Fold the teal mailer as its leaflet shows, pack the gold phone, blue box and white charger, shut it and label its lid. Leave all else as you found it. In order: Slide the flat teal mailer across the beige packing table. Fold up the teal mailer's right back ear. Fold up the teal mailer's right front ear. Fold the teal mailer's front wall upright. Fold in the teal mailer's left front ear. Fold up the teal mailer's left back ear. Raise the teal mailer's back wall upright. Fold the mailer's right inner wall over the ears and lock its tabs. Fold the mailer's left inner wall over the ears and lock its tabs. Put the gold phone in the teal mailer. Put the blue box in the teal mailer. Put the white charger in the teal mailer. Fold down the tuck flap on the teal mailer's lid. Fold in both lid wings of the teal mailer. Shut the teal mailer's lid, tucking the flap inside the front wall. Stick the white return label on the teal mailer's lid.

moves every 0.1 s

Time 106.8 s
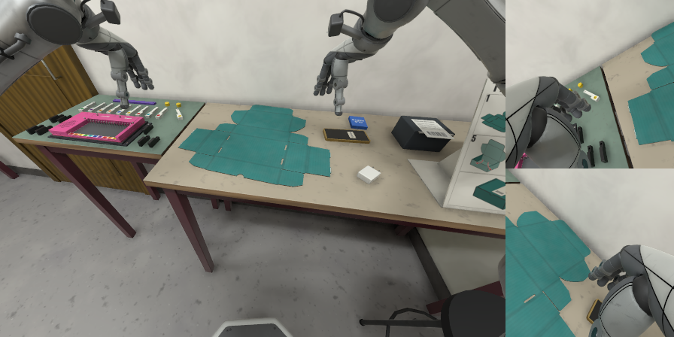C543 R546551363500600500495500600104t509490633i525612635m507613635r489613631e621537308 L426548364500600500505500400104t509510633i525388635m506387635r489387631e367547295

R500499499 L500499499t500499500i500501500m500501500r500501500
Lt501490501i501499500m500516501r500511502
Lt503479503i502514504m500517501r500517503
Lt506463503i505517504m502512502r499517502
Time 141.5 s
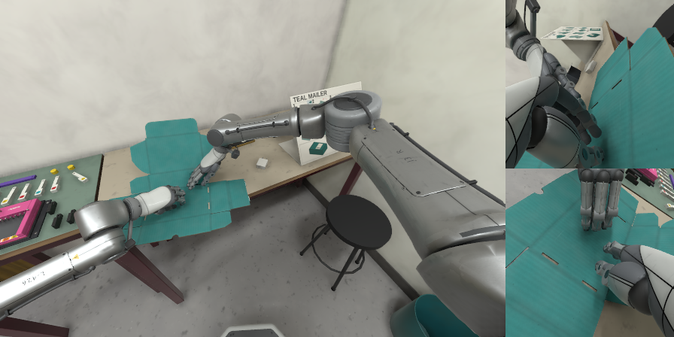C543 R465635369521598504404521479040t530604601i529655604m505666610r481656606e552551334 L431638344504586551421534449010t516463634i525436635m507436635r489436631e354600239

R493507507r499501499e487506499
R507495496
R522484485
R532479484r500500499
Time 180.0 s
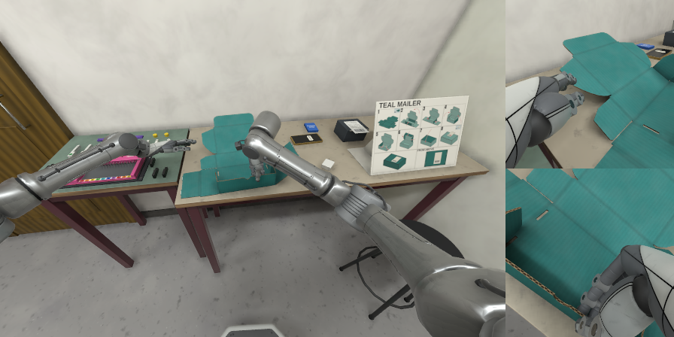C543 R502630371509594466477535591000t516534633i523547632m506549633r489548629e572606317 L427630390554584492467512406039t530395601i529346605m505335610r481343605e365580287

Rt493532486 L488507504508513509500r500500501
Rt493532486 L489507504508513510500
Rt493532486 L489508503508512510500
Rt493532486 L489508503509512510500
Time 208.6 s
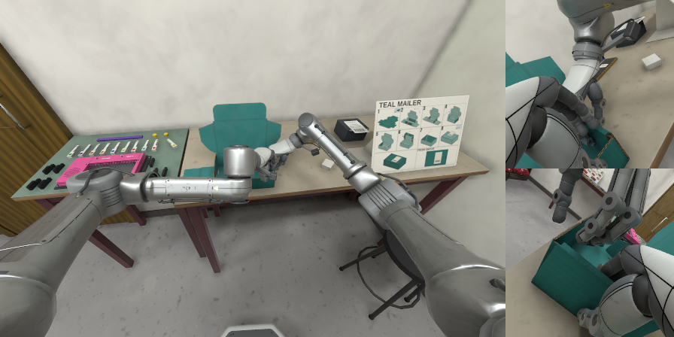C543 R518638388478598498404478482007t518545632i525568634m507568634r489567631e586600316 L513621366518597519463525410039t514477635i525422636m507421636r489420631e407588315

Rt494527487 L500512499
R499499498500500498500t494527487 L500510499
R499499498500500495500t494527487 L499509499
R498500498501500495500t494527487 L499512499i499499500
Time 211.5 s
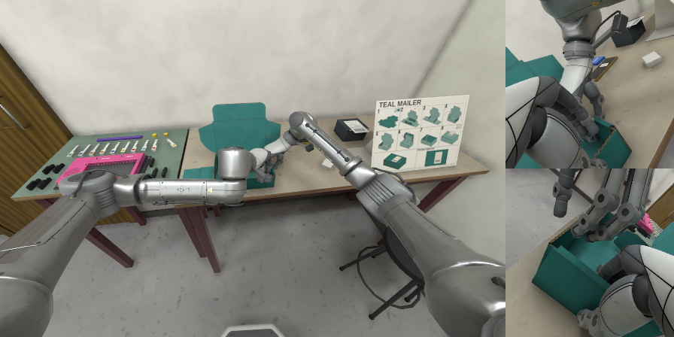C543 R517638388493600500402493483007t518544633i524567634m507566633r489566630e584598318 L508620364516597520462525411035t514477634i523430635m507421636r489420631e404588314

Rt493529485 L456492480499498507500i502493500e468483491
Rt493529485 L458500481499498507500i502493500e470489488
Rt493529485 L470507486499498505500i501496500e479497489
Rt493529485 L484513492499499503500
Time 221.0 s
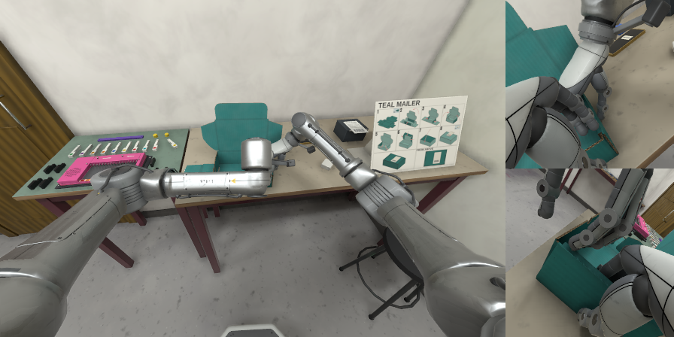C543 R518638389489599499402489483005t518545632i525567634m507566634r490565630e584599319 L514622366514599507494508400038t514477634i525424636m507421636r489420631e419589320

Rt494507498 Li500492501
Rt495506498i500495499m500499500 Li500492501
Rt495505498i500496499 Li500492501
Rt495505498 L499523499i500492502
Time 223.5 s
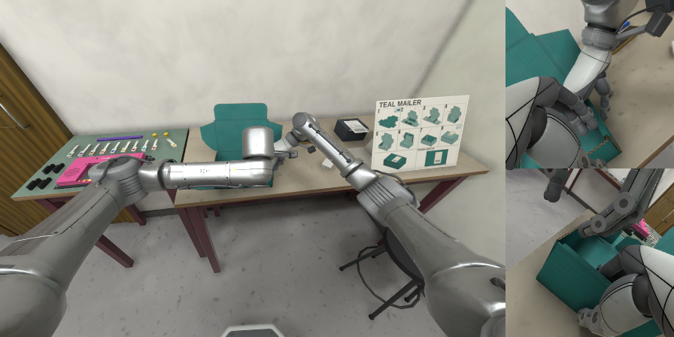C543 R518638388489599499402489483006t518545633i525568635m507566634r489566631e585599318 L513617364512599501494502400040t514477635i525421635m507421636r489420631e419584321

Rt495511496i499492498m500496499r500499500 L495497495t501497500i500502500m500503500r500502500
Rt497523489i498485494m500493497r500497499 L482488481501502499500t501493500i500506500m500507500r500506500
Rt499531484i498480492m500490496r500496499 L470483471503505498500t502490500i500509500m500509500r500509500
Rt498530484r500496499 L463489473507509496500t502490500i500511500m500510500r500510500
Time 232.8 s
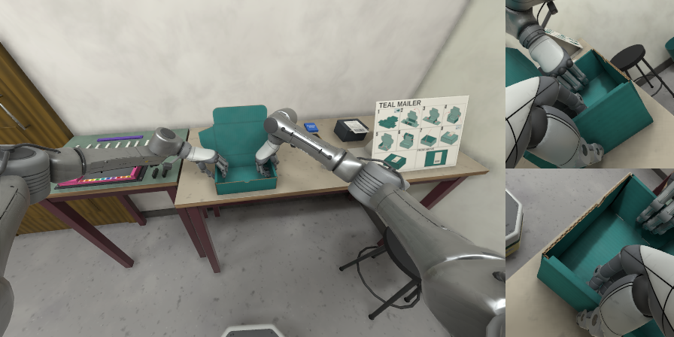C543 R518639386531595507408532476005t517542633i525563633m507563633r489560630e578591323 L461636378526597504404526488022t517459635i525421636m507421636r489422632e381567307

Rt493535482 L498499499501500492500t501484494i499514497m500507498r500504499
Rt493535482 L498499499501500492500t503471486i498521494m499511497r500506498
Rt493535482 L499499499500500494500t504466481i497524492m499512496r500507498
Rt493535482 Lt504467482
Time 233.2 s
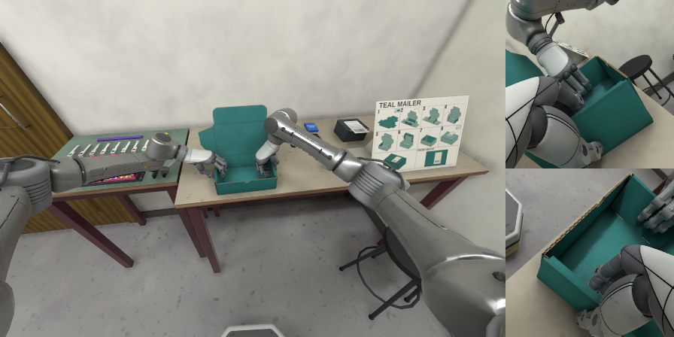C543 R518639386531595507408532476005t517542634i525563633m507563633r489560630e578591323 L461637378534594504407535489017t517456633i525423636m506423635r489423631e380572305

Rt493535482 L500498500t504468483
Rt493535482 Lt503468483
Rt493535481 Lt503471485i499521494m500510497r500506499
Rt493535481 L501498500500499503500t501486495i500510498m500504499r500502500
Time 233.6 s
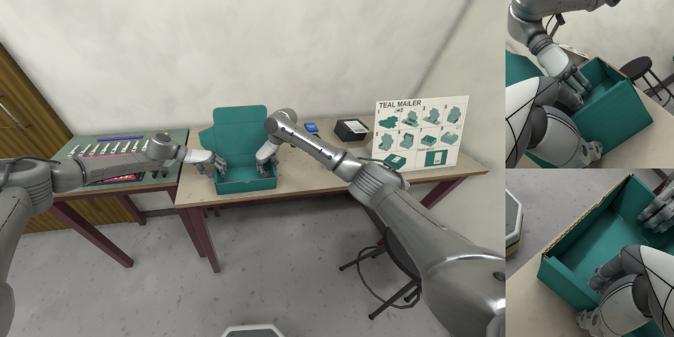C543 R518639386531595507408532476005t517542633i525563633m507563633r489560630e578591323 L461637378535594504407535489017t518456633i525423635m506423635r489423631e380572305

Rt493535481 L503500499499499509500t500501500i499500500m500499500r500499500
Rt493535482 L504501498499499513500i499499500
Rt493535482 L504503498498499514500m500499500r500499500
Rt493535482 L504504498498499514500t500500499i500499500m500499500r500499500
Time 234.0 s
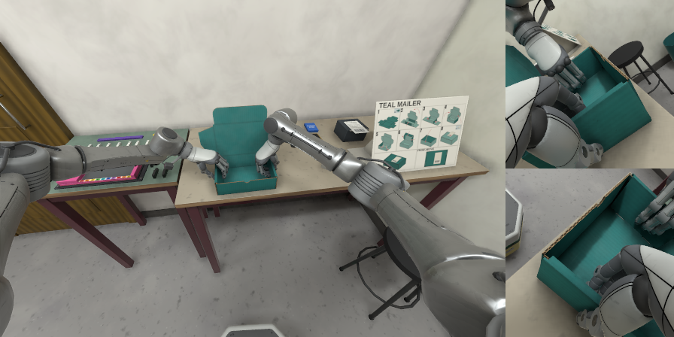C543 R518639386531595507408532476005t517542633i525563633m507563633r489560630e578591324 L462637378519598503403519487022t517459633i524421636m506421635r489422631e383564309

Rt493535482 L504504498498499514500t500501500i500499500m500498500r500498500
Rt493536481 L503502498499499510500t500502500i500498500m500497500r500497500
Rt493535481 Li500498500r500497500
Rt493535481 Lr500499500
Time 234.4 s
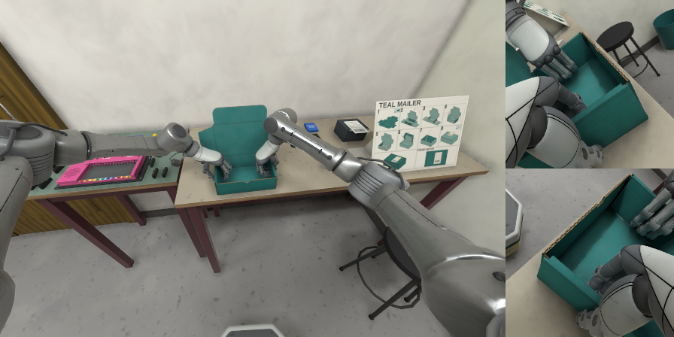C543 R518639386531595507408532476005t517542633i525563633m507563633r489560630e578591323 L462638377505600501401505485027t517461633i524418636m506418635r489419631e387556313

Rt493535481 Lr500501500
Rt493535482 Lt499504501r500501500
Rt493536482 Lt500501501r500504500
Rt493536481 Lr500505500
Rt493536481 Lt500498500r500500499
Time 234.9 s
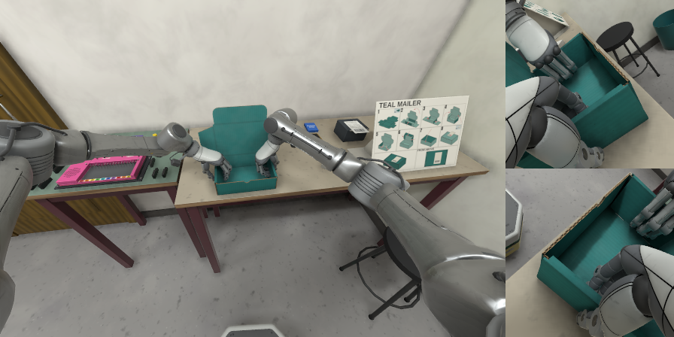C543 R518639386531595507408532476005t517542633i525563633m507563633r489560630e578591323 L462638377505600501401505486029t516463634i524417636m506417635r489420632e387556312

Rt493536481 Lt500497500r500499500
Rt493536481
Rt493536481i498489496 Lt500498500
Rt493536481 Lt500497500
Rt493536481 Lt501492497i500507499m500503499r500502499
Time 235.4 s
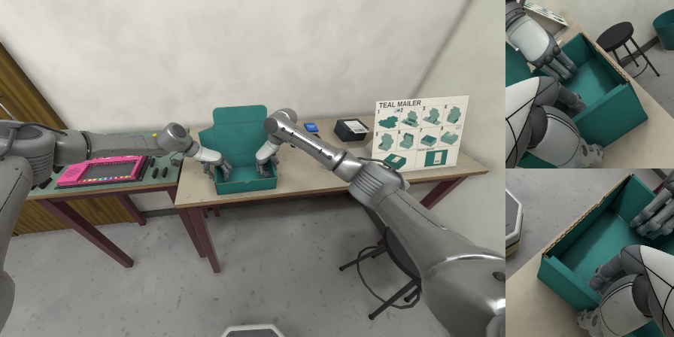C543 R518639385531595507408532476005t517542633i525563633m507563633r489560630e578591323 L462638377505600501401505486027t517460635i524417636m506417635r489419632e387556312

Rt493536482 Lt502478490i499515497m500508498r500504499
Rt493536482 Lt504467482i499522494m500512497r500506499
Rt493536482 L501500500499500502500t504467482i499522494
Rt493536482 L502500500499500505500t504467483r500505499
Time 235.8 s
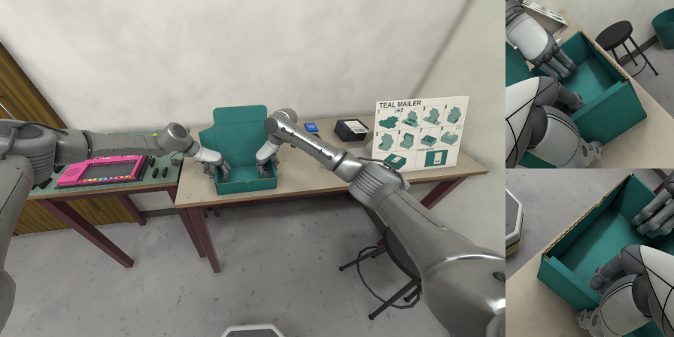C543 R518639386531595507408532476005t517542633i525563633m507563633r489560630e579591323 L462639377503600500401503486016t518455632i525424634m507423634r489423631e388556313

Rt493536482 L504500500499500507500t503469483r500505499
Rt493536482 L504500500499500507500t503469483i498515496m500504499r500504500
Rt493536482 L505500500499500507500t503470484i498513497
Rt493536481 L505500500499500508500t503470484m500501500r500501500
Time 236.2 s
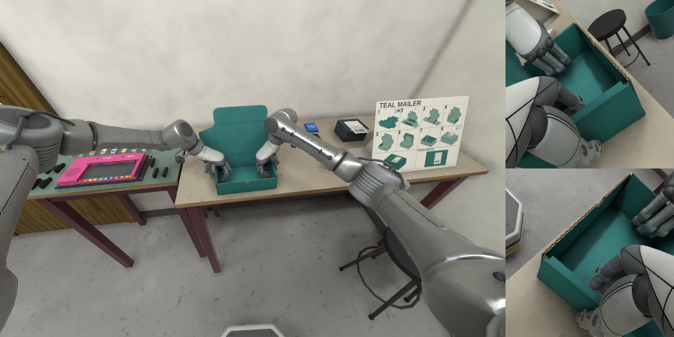C543 R519639386531595507408532476005t517542633i525563633m507563633r489560630e579591324 L462639377493600499401493486011t518454632i524428634m507427633r489427630e392551316

Rt493536481i499489497 L505502500499500508500t503470483i499511497r500498501
Rt493536481 L505502500499500508500t503470483
Rt493536481r500498499 L504502500499500506500t503470483
Rt493536481 Lt502470483r500499500
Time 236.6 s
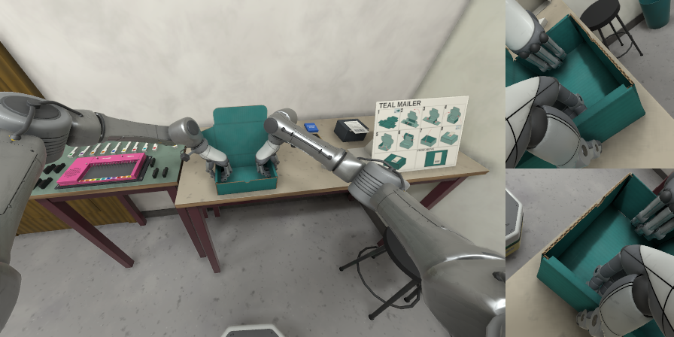C543 R518639386531595507408532476005t517542633i525563633m507563633r489560629e578591324 L462639377485599497402485486011t518455632i525428633m507427633r489425631e397547318

Rt493536481 Lt502470483
Rt493536481 Lt502470483
Rt493536481 Lt502470483r500502499
Rt493536481 Lt502470483
Rt493536481 Lt502470483
Rt493536481i498490497 L503501499501501498500t502470483
Rt493536481 L502499499501501496500t502470483
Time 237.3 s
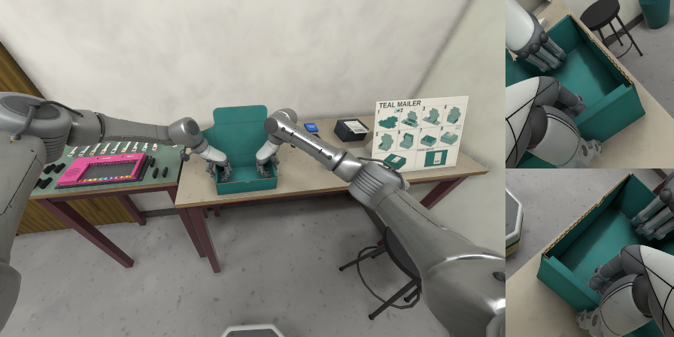C543 R518639386531595507408532476005t517542633i525563633m507563633r489560629e578591324 L462639377486599498402486486011t518454632i524428633m507427633r489426630e396548318

Rt493536481 L502498499501500494500t502470483
Rt493536481 L503498499501500493500t502469483i499513497m500504499r500503500
Rt493536481 L503498499501500493500t502469484m500504500
Rt493536481 L503498500501500493500t502469484r500503500
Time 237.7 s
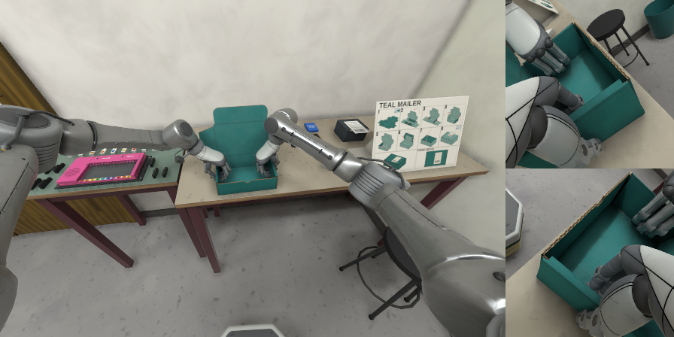C543 R519639386531595507408532476005t517542633i525563633m507563633r489560629e579591323 L462639377495600499401495486006t518452632i525430633m507429633r489429630e392552315

Rt493536481 L503498500501500493500t501470484i498512497m500504499r500503500
Rt493536482 L504497500501500493500t501470484r500503500
Rt493536482 L504498500501500493500t501471484r500504499
Rt493536481 L503498500502500493500t501470484i499512496r500501500
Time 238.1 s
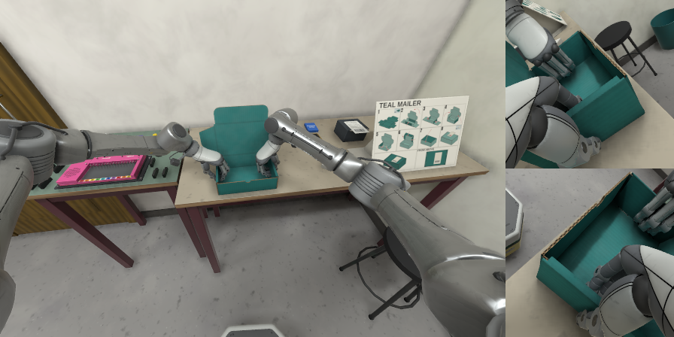C543 R519639386531595507408532476005t517542633i525563633m507563633r489559629e579591323 L461639377505600500401505486004t519451632i524431634m507430633r489430631e387557312

Rt493536481 L503498500502500492500t501471484
Rt493536481 L503498500501500491500t500471484m499504499
Rt493536481 Lt500471484r500501499
Rt493536481 Lt500471484
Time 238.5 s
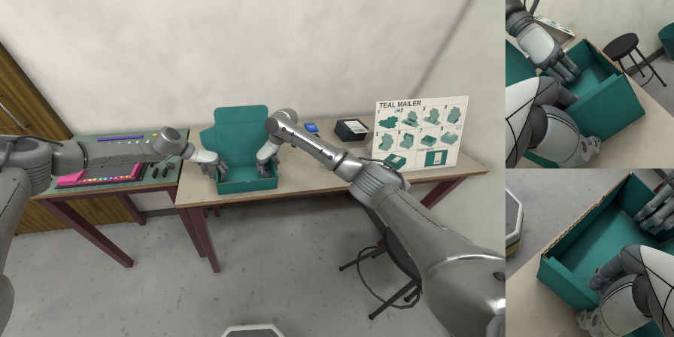C543 R519639386531595507408532476005t517542633i525563633m507563633r489559629e579591323 L461639377515599502402515486004t519450632i524431634m506430633r489429631e384562310

Rt493536481 Lt500472484m500504498r500502499
Rt493536481 Lt499472485r500505499
Rt493536481 Lt499472485
Rt493536481 Lt499472485r500503499
Rt498533485i499491498m500496499 Lt499472485r500501499
R500504498499500503500t496515494i499496499m500498499r500499500 L504498500500499501500t499472485i499512496
R501503499498500509500t500499500i499500500m500501500r500501500 L503499500500499503500t498472485r500503499
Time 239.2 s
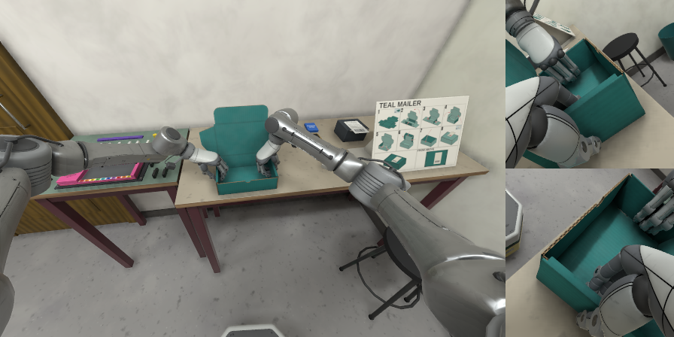C543 R519639386529595506408530476005t517541634i525563633m507562633r489559629e579592323 L461639377514599502402514486004t519450632i525431634m506430633r489429631e384562310

R503502499497500513500i500501500 L503500499500500504500t498473485m500505498r500505499
R503501499497500514500i501502500 L503500499500500505500t498474486
R503500499497500515500t500501499m500502500r500502500 Lt498473486i498515495m500507497r500506498
R503499499497500515500t500500499i500503500m500503500r500503500 L501500499t497473486
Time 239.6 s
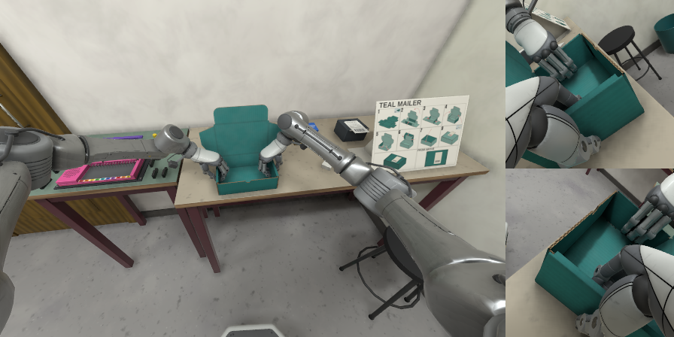C543 R519639385509600502404509475010t516538634i525564633m507564633r489561629e583595320 L461639377508600501401509486004t519449632i525430634m506429633r489430631e385559311

R502483500497500510500t499496499i500507501m500506501r500507501 Lt497473486
R501460500t498488500i500512502m500511502r500512501 Lt497473485
R499446498500501500500t497483500i500515502m500513502r500512501 Lt497474486
R497447496500503500500t498489500r500511501 Lt496474486
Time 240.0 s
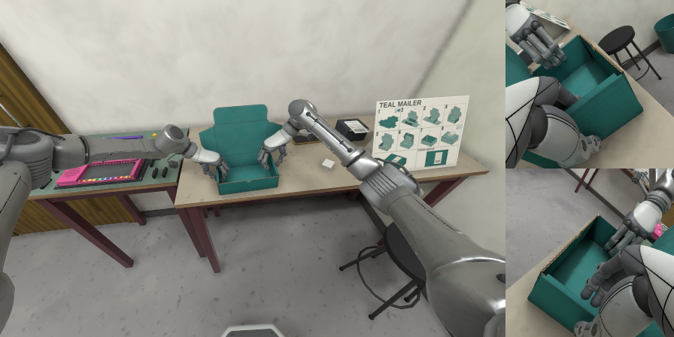C543 R519625385501600499403500475033t515527634i525577635m507575635r489573630e585591321 L461639377509600501401509486004t519449632i524430634m507429633r489430630e385559311

R492464492499508501500t499496500i500505500m500504500 Lt496474486
R486485487499514501500i500501500 Lt496474486m500507497
R483499484499518501500i500499500m500499500e509513492 Lt496474486
R483500484499519501500i500498501 Lt495474486
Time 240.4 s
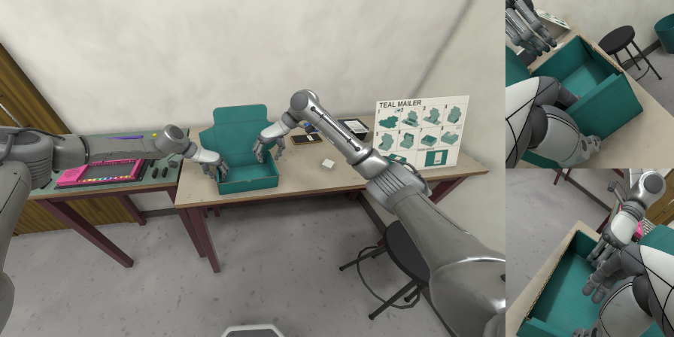C543 R513616381499600498400499494042t514522634i525581635m507579635r489579631e589591320 L461639377509600501401509486003t519449632i524429634m507429633r489430630e386559311

R483498484499518502500i500497500 Lt495474486
R483498484499518502500 Lt495475486
R483498484499518502500 Lt495475486m500508497
R483498483499517502500 Lt495475487
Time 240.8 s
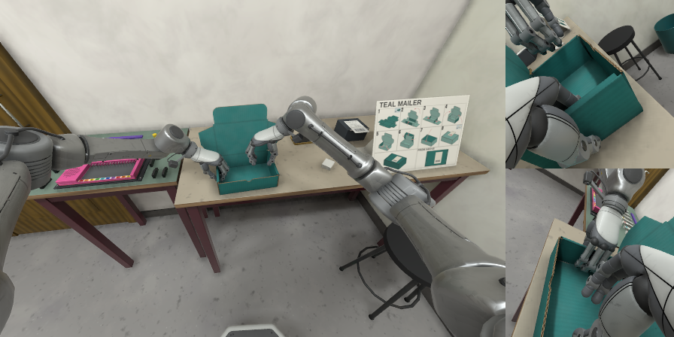C543 R506615374497600497402497522040t514522634i525578635m507578635r489579631e592597316 L461639377509600501401509486003t519449632i524429634m507429633r489430630e385559311

R483498483499517501500 Lt494475487
R483498484499518501500 Lt494475487
R483497484499518502500 Lt494475487
R483498484499518502500 Lt494475487m499508497
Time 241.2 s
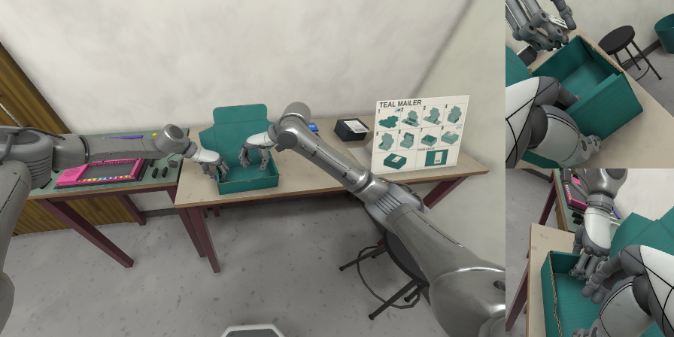C543 R498614367494600497412496547040t514522634i525578635m507578635r489579631e590603314 L461639377509600501401509486004t519449632i524430634m507430633r489430630e386559311

R483497484499518501500 Lt494475487
R483497484499518501500 Lt494475487r501506498
R483498483500517501500 Lt494475487
R483498483499517501500 Lt494475487
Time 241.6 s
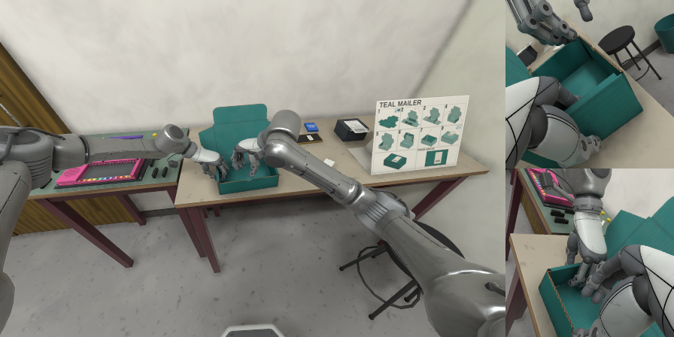C543 R491614361491600498428495569040t514522634i525578635m507578635r489579631e583608313 L461639377509600501401509486003t519449632i524430634m506430633r489430630e386559311

R483498484499518501500 Lt494475487
R482499486499518501500 Lt494475487
R480501488499518501500 Lt494475487m500508496
R477504491499517501500 Lt494475487
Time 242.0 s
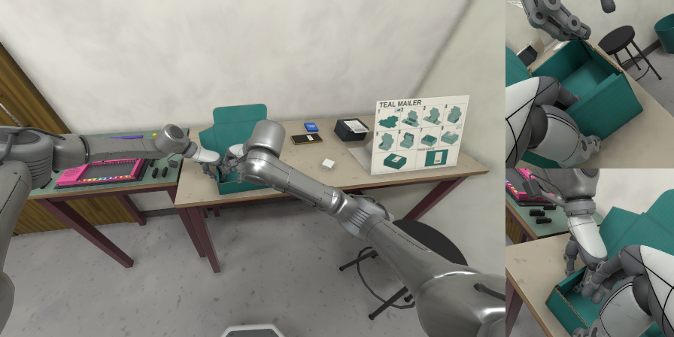C543 R482613355489599499450495586040t514522634i525578635m507578635r489579631e572613312 L461639377509600501401509486003t519449632i524430634m506430633r489430630e386559311

R473509496500517501500 Lt494475487
R471513500500517501500 Lt494475487
R479510501500512500500 Lt494475487
R492504500500505500500 Lt494475487
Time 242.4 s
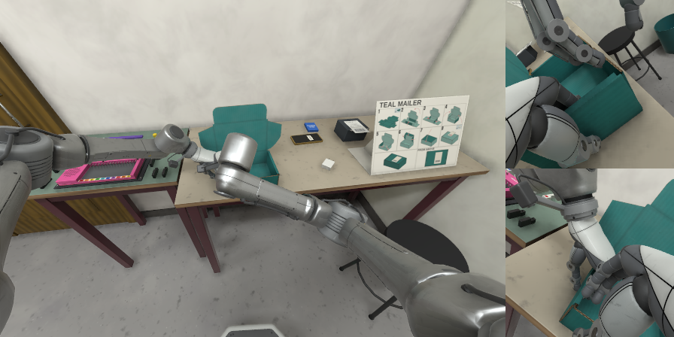C543 R471618355488599501471496596040t514523634i525578635m507578635r489579631e559615311 L462639377509600501401509486003t519449632i524429634m507430633r489431630e386559311

Lt494475487
R502499500 Lt494475487
Lt494475487
R503500502500497500500 Lt494475487
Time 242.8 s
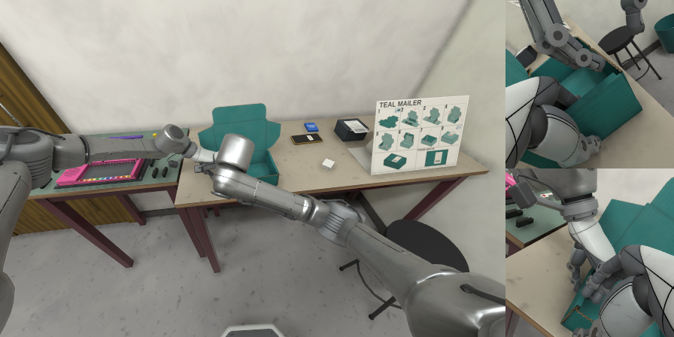C543 R471618355487599501472496596040t514522634i525578635m507578635r489579631e558616311 L461639377509600501401509486003t519449632i524429634m507430633r489431630e386559311

R507501506500493500500 Lt494475487
R507505505500494500500 Lt494475487
R504511501 Lt494475487
R501516498 Lt494475487
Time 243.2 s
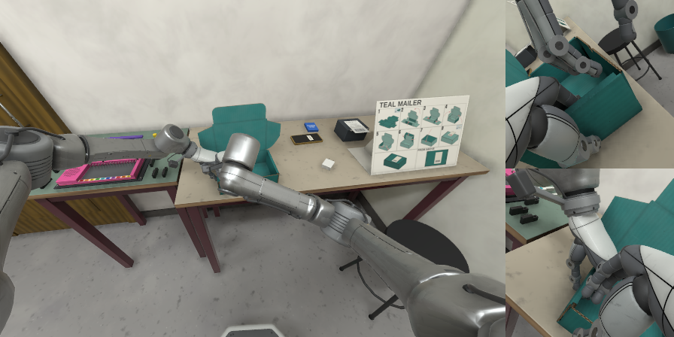C543 R473621357488599500465496594040t514522634i525578635m507578635r489579631e562616311 L461639377509600501401509486003t519449632i524429634m507430633r489431630e386559311

R500516498 Lt494475487
R501514498 Lt494475487m500508496r500506498
Ri500501501 Lt494475487
R501513499i500501502 Lt494475487
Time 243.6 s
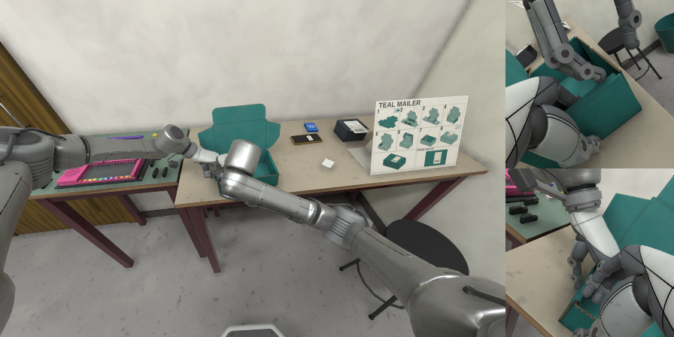C543 R472623358486599502465493594039t514522634i525578634m507578635r489579631e563618310 L461639377508600501401508486003t519449632i524429634m507430633r489431630e386559312

Lt494475487i499515495
Lt494475487
Ri500502502 Lt493479490i499513497m499508497
R500516498i500503502 Lt493484493i500509498m500506498r500505498
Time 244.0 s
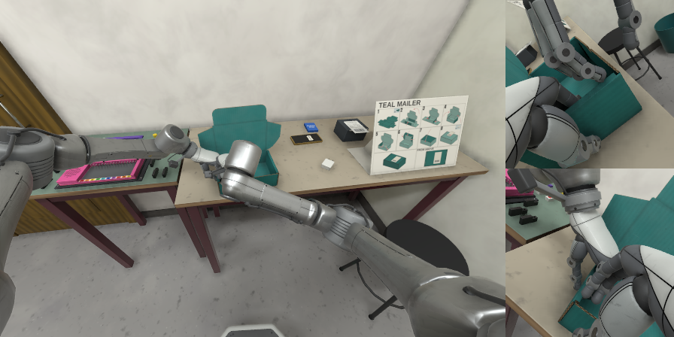C543 R472623358485599503465492593039t514522634i525577635m507578635r489579631e563618310 L461639378508600501401508486004t519449632i525429635m507430633r489431630e386559312

R501518498 Lt493488495i500507499m500505498r500504498
R501520498i500504502 Lt494490496i500505498m500504498
R501522498496500497500 Lt494491497i500504499m500503499r500503499
R501525499i500504502 Lt495492497i500503499m500502499r500502499
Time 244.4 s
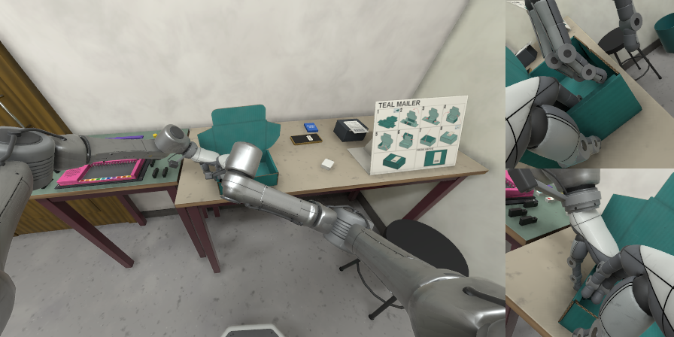C543 R472623358484599504466490593039t514522634i525577635m507578635r489579631e563619309 L461639378508600502401508486005t519450632i525429635m507429633r489431630e386559313

R501527499 Lt495493497m500501499r500501500
R501529499i500505503 Lt495493497m499502499
R501527499 Lt496493497
R500515499i499506503 Lt496493498
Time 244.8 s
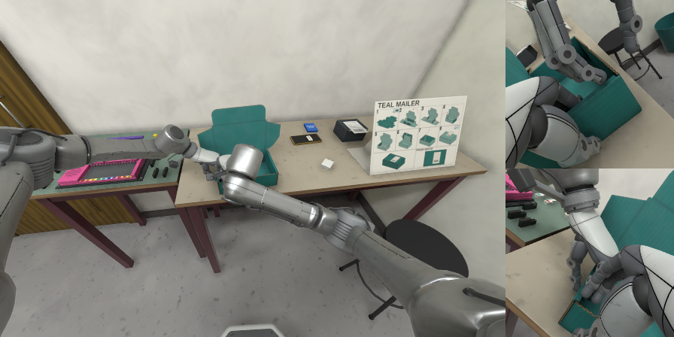C543 R472624359483598506466489593039t514522634i525577635m507578635r489579631e564620309 L461639378508600502401508486006t519450633i525428635m506429633r489430630e386559313

R500501499 Lt496494498m500502500
R500490500i499506502 Lt496494498
R499482499e492484512 Lt496494498
R500483498i500499499 Lt496494497
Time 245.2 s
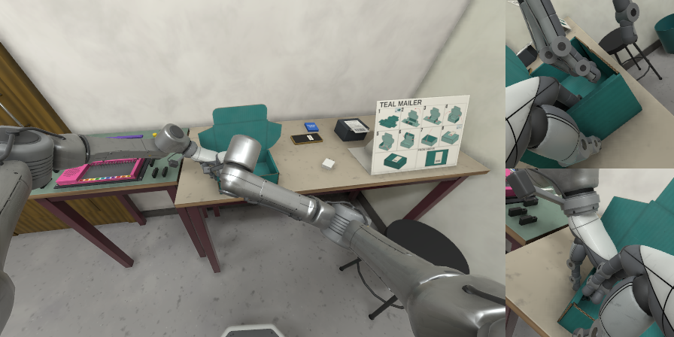C543 R473619357487599500465495594042t514522634i524583637m507578635r489579631e562616311 L462639377509600501401509486006t518450633i526428635m506429633r489430630e386559311

Ri501496498 Lt496494497
Lt496494497
Lt496494498
Lt496494498
Lt496494498
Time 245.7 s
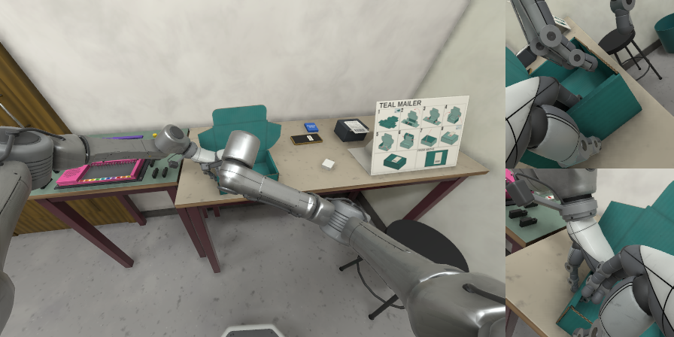C543 R473618357487599500465496594040t514522634i525579635m507578635r489579631e561615312 L461639377509600502401509486006t518451633i526428635m506429634r489430630e386559311

R502500499 Lt496494498
Lt496494498
Lt496494497
Lt496494497
Lt496494497
Lt496494498i499503499r500501500
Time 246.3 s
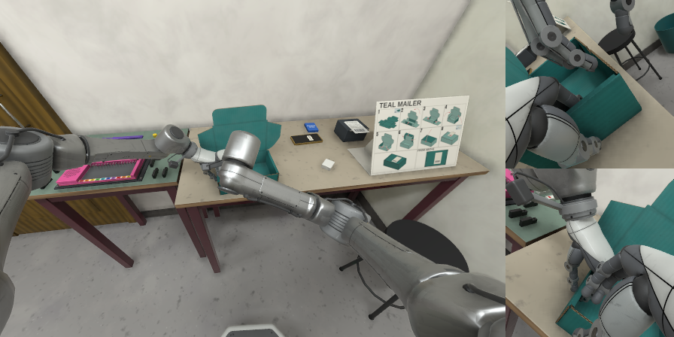C543 R473618357487599500465496594040t514522634i525579635m507578635r489579631e561615312 L461639377509600502401509486006t518451632i526428635m506429634r489430630e386559311

R513498501 Lt498497500i500501500m500501500
R530495504 Lt500500501i501500500m500499500r500499500
R541492506 L502501499t500501500i500499500
R544492506 L501504499t500501499m500499500r500499500
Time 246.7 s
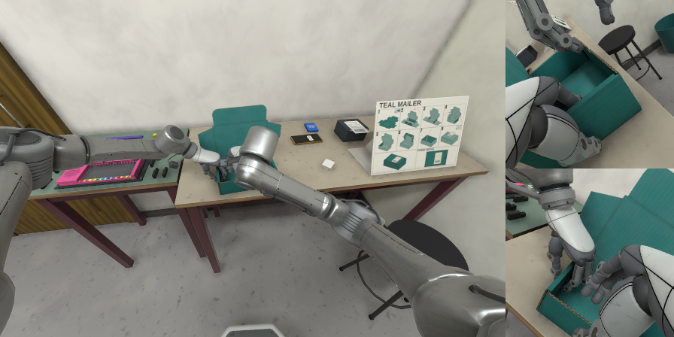C543 R486616359487599500465495594040t514522634i525579635m507578635r489579631e570615311 L461640377509600501401509486008t518452633i526427635m506428634r489429630e386559311

R544492505 L501493499t500501499i500499500m500499500r500499500
R543492506 L502473498500498499500t500502499i500498500m500498500r500498500
R545492506 L503459497500496498500t499506500i500495500m500494500r500494500
R548491506 L503458496500496497500t497515501i500491500m500490501r500491501
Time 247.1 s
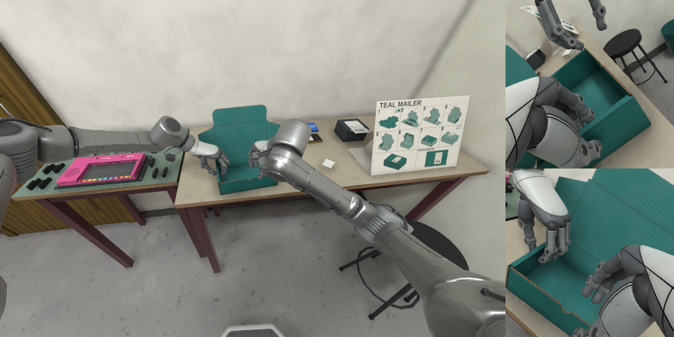C543 R505613362487599500465495594040t514522634i525579635m507578635r489579631e584615307 L462628376511599502402511482017t518456633i526423635m507424634r489425630e384553310

R536493504 L503460497501497497500t496522501i500489500m500488501r500488501
R512497501 L503462498501497498500t496521501i499489500m500487501r500488501
R498500499 L501473498t497518500i499489500m500488501r499488500
R496500499 L500488499499499499500t498512500i500491500m500490500r499491500
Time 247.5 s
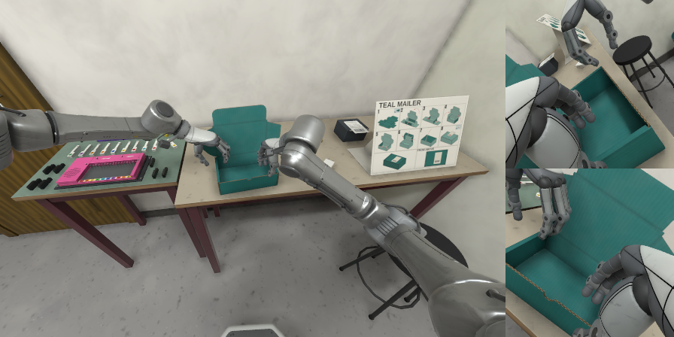C543 R510612363487599500465496594040t514522634i525579635m507578635r489579631e590614305 L463615376513599503403513479057t513482634i525409635m507407635r489410631e380544307

Li500496500m500495500r500495500
Lt499504500m500499500r500499500
Rt500499500i500501500m500502500r500502500 L501499498i500502500m500502500r500502500
R512501506500502500500t499496500i500505500m500505500r500505500e509496499 L492496494502496498500t500501500i500503500m500503500r500503500
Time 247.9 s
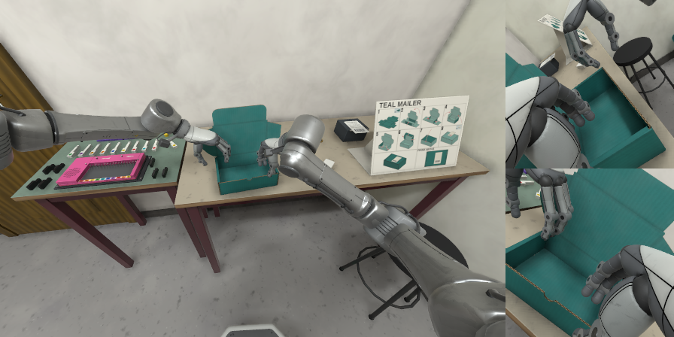C543 R510612363487599500466496594041t514522634i525580635m507579635r489580631e590614305 L463614375514599503403514478064t512487634i525407635m507406635r489408632e380544307

R529505518500504499500t499492500i500508500m500508500r500508500 L479493489505491495500i500503500m500503500r500503500
R539506525500505498500t498490500i500510500m499510500r500510500 L471490486506487493500i500503500m500503500
R542506527500506498500t498489500i500510500m499511500r500511500 L469490485506486492500i500503500
R543507528500506498500t498489500i500510500m500511500r500511500 L470491485506486492500i500502500m500503500r500501500
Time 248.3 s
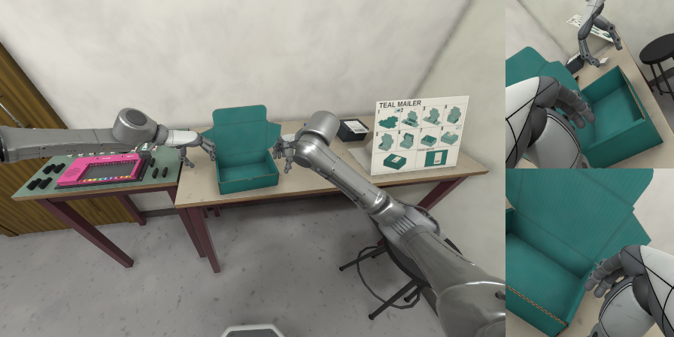C543 R527615375490599500473497596066t512510634i525592636m506592635r489593631e599611303 L451610371522596515411526462061t512487634i525411635m507409635r489410632e367544294

R544508529500506498500t498489500i500511500m500511500r500511500 L469492485505486492500
R543507529500506498500t498491500i500510500m500509500r500509500 L470491485505486492500m500502500
R543507528500506498500t499494500 L470491485506486493500
R544507528500506498500 L470491485506486493500
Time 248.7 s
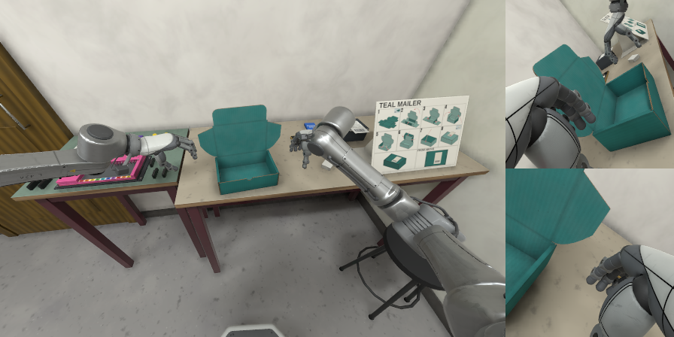C543 R546619388493600500481499598088t510499634i525603636m506603635r489603631e605608302 L437606365528592529425539447060t512487634i525411635m507411635r489411632e354547275

R545507529500506498500 L470491485506487492500
R533505521501505498500 L471492486506487492500
R513501508501502499500 L471492486506486492500
L470492485506486492500
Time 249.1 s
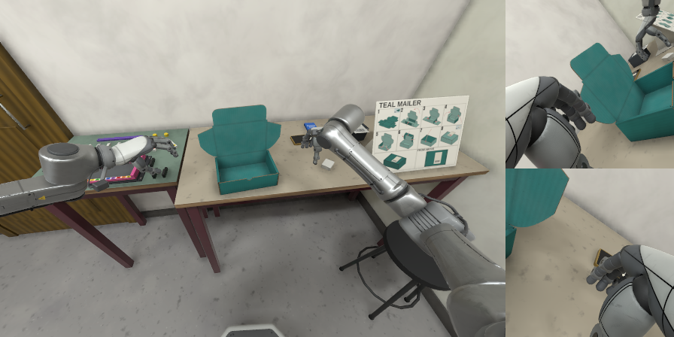C543 R557620395494600500486500599088t510499634i525603636m506603635r489604631e608605301 L425602360531585542442552437060t512487634i525411635m507411635r489411632e346555255

R498498498 L470492485506486492500
L470492485506486492500
L471492486506486492500
R501500499 L478494489505489494500
